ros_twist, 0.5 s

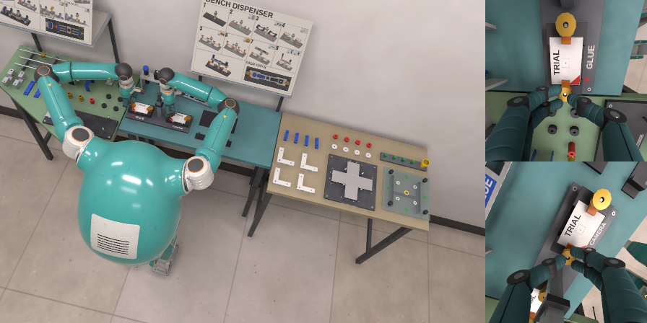R 469 5 864, -5 -4 -100, -85 -52 6, 5, tips 0 -9 141, 12 13 145, -12 15 145. L 463 190 865, 7 1 -100, -100 3 -7, 6, tips 0 10 141, 12 -14 146, -12 -12 145. Base. Camera -600 -367 2462, 49 -1 -87, 21 -97 13

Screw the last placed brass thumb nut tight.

right_twist: {linear: {x: -0.001, y: -0.003, z: 0.000}, angular: {x: 0.00, y: -0.01, z: -1.43}}
right_gripper: {position: 0.000}
right_thumb: {thumb_x: 0.000, thumb_y: -0.033, thumb_z: 0.019}
right_index: {index_x: 0.000, index_y: 0.025, index_z: 0.012}
right_middle: {middle_x: 0.000, middle_y: 0.025, middle_z: 0.012}
left_twist: {linear: {x: 0.000, y: 0.000, z: 0.000}, angular: {x: 0.00, y: 0.00, z: 0.00}}
left_gripper: {position: 0.000}
left_thumb: {thumb_x: 0.000, thumb_y: 0.000, thumb_z: 0.000}
left_index: {index_x: 0.000, index_y: 0.000, index_z: 0.000}
left_middle: {middle_x: 0.000, middle_y: 0.000, middle_z: 0.000}
cmd_vel: {linear: {x: 0.000, y: 0.000}, angular: {z: 0.000}}
